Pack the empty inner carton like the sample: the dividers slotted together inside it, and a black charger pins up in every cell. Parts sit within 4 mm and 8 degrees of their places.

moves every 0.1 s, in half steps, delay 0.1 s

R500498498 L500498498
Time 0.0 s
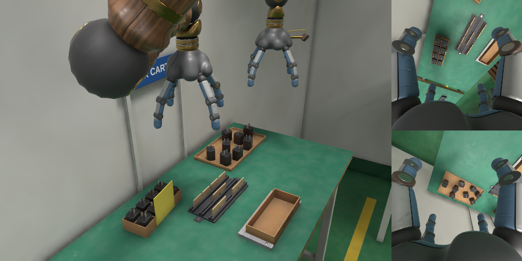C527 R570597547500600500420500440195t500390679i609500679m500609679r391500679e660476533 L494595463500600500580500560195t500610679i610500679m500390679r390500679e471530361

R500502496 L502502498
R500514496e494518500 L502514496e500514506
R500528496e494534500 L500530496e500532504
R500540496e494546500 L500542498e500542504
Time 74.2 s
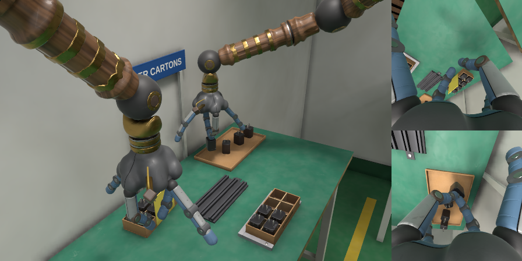C527 R511644524500600501471499596000t500492678i630500668m500508677r370500670e608539512 L474624387501600501441502419016t500518679i646500658m500483679r354500657e440475326

R541472431498514500500i494500504r508500505e544510510
R549488416498518500500i493500504r508500504e546522500
R553496412498522500500i493500504e546528494
R555500410498526498500i493500504r504500502e542534488
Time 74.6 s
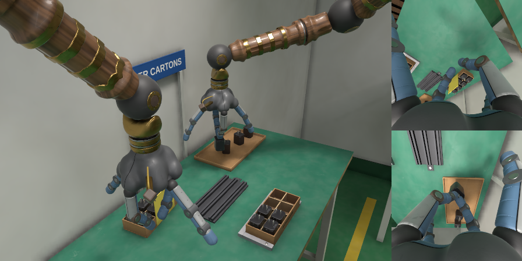C527 R519638509499600501482499598000t500492678i622500673m500508677r380500675e619540515 L474624387501600501441502419016t500518679i646500658m500483679r354500657e440475326

R553500410498530498500i494500503r504500501e541538484
R553500412500532498500e539538479
R553500412500534500500e539540475
R555500410498534500500e537542471
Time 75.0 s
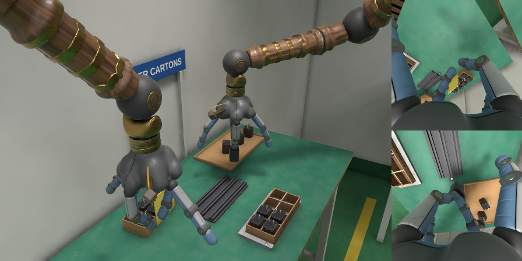C527 R531639490500600501506499600000t500492678i616500677m500508677r385500677e630548511 L474624387501600501441502419016t500518679i646500658m500483679r354500657e440475326

R555498412498534498500e535544465
R553498412500534498500e533544461
R553500412500534500500e532544459
R553500412500532500500e532542459
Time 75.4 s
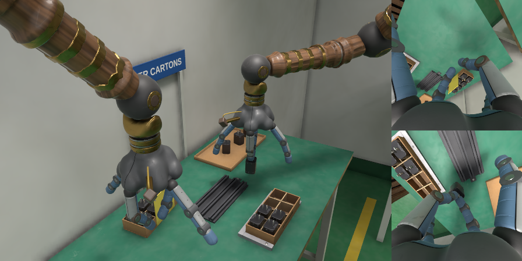C527 R542638470499600501532500595000t500492678i616500677m500508677r385500677e640558504 L475624387501600501441502419016t500518679i646500658m500483679r354500657e440475326

R553500412498528498500e528538459
R553500410498524498500e524534459
R553502412500522498500e523532461
R549510420500518498500e519528465
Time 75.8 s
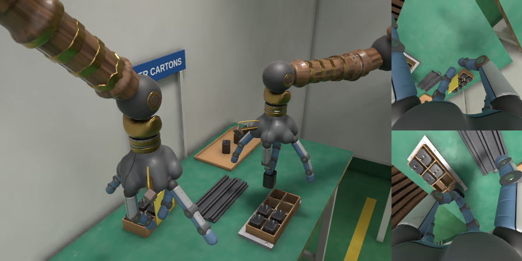C527 R553639450499600500551500586000t500492678i616500677m500508677r385500677e648566495 L474624387501600501441502419016t500518679i646500658m500483679r354500657e440475326

R543520432500514500500e515522471
R528534455
R513542482498502498500
R506528496
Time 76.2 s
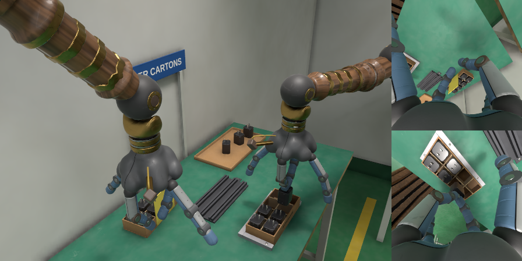C527 R560644438499600501558500581000t500492678i616500677m500508677r385500677e652571489 L475624386501600501441502419016t500518679i646500658m500483679r354500657e440475326

R504508498
hold
hold
R502514498
